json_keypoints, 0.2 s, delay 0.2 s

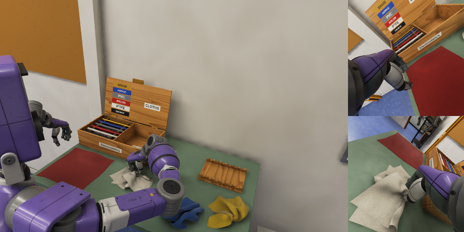R 558 -104 15, 1 0 -100, -1 100 0, 2, tips 15 33 124, 21 49 125, 4 51 125, -13 47 121. L 481 242 130, 0 0 -100, -100 -1 0, 37, tips 15 -21 124, 21 -73 125, 4 -73 125, -13 -74 122. Base. Camera -201 -588 787, 83 33 -46, 40 -91 6
{"right": {"points": [556.5, -103.4, 135.0, 557.7, -114.9, 15.1, 557.5, -92.9, 15.0], "thumb": [14.9, 33.2, 124.2], "index": [21.2, 49.3, 125.3], "middle": [3.6, 51.0, 125.2], "ring": [-12.6, 46.9, 121.3]}, "left": {"points": [481.4, 242.3, 250.3, 452.3, 241.9, 130.4, 509.8, 242.6, 130.2], "thumb": [14.8, -20.5, 124.0], "index": [20.9, -72.8, 125.0], "middle": [3.9, -73.2, 125.2], "ring": [-12.6, -73.7, 121.6]}, "base": [0.0, 0.0, 0.000]}

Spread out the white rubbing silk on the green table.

{"right": {"points": [556.8, -103.5, 135.6, 557.6, -113.9, 15.7, 557.4, -93.9, 15.6], "thumb": [15.8, 44.9, 120.7], "index": [20.1, 43.3, 122.6], "middle": [4.2, 46.6, 123.4], "ring": [-12.6, 47.0, 121.7]}, "left": {"points": [481.9, 242.3, 250.0, 452.7, 242.0, 130.1, 510.3, 242.7, 129.9], "thumb": [14.9, -20.4, 124.0], "index": [20.8, -72.8, 124.9], "middle": [3.9, -73.3, 125.1]}, "base": [0.0, -0.1, 0.000]}
